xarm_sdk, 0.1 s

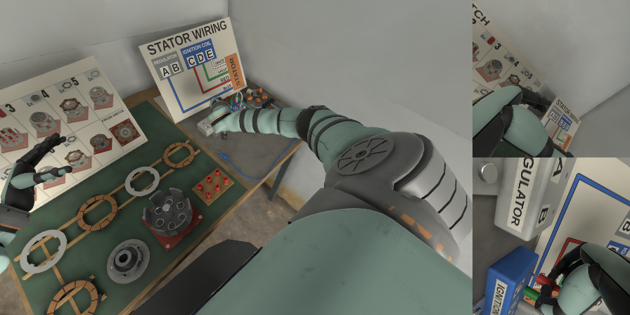R 584 -459 57, 21 -87 -44, 97 23 -1, 2, tips 15 28 91, 15 47 92, 5 38 53. L 470 44 286, -4 -98 17, -99 6 10, 81, tips 13 10 103, 18 -89 104, 3 -89 105. Base. Camera 85 -48 634, 40 -39 -83, -65 -76 5
right.set_servo_cartesian([583.7, -459.4, 57.4, -178.9, 63.6, 104.5])
right.set_gripper_position(19)
right.move_thumb(15.5, 28.2, 90.6)
right.move_index(15.4, 47.4, 91.7)
right.move_middle(5.5, 37.8, 52.8)
left.set_servo_cartesian([470.0, 43.7, 285.6, 30.0, -78.4, 56.9])
left.set_gripper_position(850)
left.move_thumb(12.7, 10.3, 103.3)
left.move_index(17.8, -89.0, 104.3)
left.move_middle(3.4, -89.5, 105.3)
base.move(0.0, 0.0, 0.0)

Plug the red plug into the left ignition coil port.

right.set_servo_cartesian([583.9, -459.0, 55.7, -178.9, 63.6, 104.5])
right.set_gripper_position(0)
right.move_thumb(16.5, 36.2, 86.6)
right.move_index(16.6, 41.2, 88.3)
right.move_middle(5.5, 37.8, 52.7)
left.set_servo_cartesian([470.1, 43.4, 285.6, 29.7, -78.4, 57.2])
base.move(0.1, 0.1, 0.0)
